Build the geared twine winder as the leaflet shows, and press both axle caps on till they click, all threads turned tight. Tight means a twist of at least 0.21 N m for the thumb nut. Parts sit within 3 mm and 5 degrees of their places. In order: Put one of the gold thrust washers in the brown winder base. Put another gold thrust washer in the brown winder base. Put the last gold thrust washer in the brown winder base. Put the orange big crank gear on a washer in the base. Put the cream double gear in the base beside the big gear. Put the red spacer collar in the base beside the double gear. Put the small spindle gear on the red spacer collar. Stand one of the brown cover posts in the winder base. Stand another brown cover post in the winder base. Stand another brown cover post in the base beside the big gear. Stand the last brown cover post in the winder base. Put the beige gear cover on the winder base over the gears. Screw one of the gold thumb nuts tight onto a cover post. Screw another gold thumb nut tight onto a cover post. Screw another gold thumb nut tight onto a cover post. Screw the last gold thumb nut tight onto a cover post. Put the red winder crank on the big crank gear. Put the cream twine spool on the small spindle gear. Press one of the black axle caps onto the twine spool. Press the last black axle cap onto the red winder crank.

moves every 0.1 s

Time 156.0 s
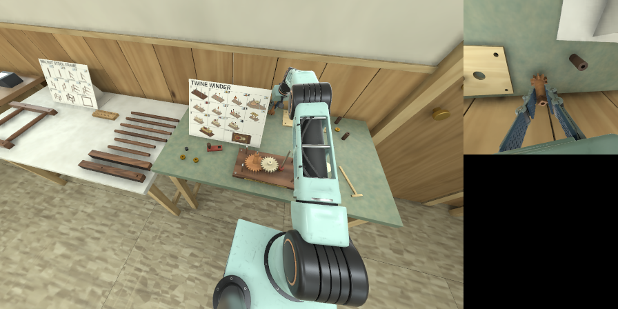C555 R563654447496590544400499493023e548562335

R511476472
R510482472e500464484
R507489479
R503494487
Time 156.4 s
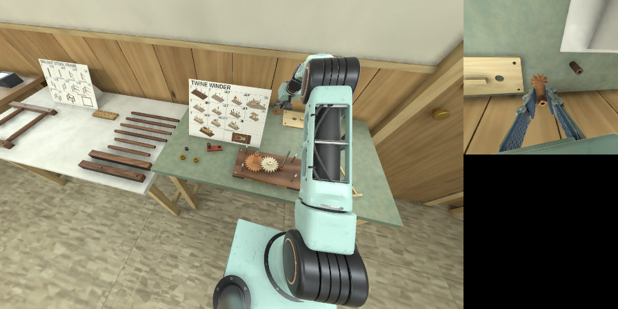C555 R567645436496590544400499493023e549546328

R502498495
hold
R500500500
hold
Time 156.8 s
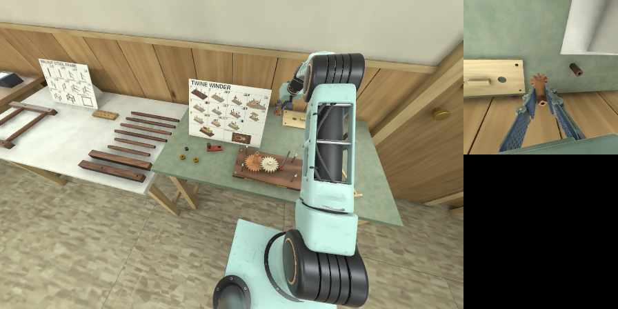C555 R568645435496590544400499493023e549544327

B499500500
B490500500
B475499500
R500498498501501500500 B461498500
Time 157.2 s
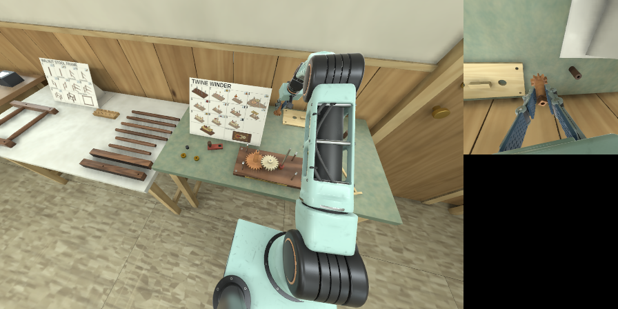C555 R568645434496590543400499493023e549545327

R500497498 B453498500
B455499500
B464499500
B481499500
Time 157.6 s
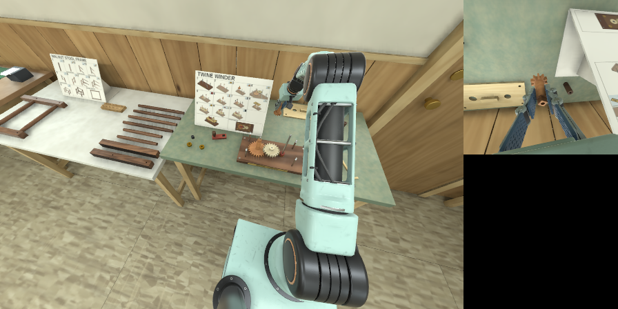C555 R568644435497589545400499494023e549544328

hold
hold
hold
hold
